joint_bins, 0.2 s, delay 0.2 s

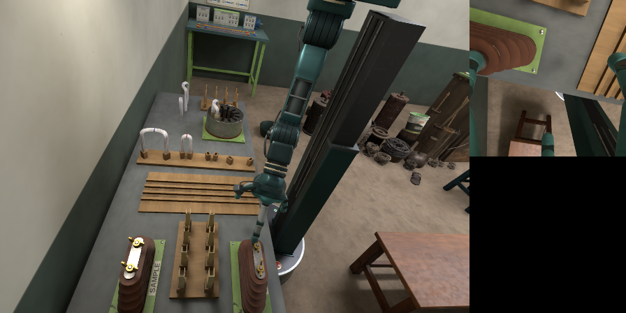R joints -76 14 112 4 -85 173, 182 412 142, 2 0 -100, -11 -99 -1, 148, tips 0 -88 151, 73 42 152, -73 42 153. Torso joints 760. Base. Camera 298 848 699, -2 -77 -64, -98 -10 16

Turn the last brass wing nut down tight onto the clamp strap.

136 132 121 133 129 122 235 128 129 129 128 128 128 128 128 128 128 128 128 128
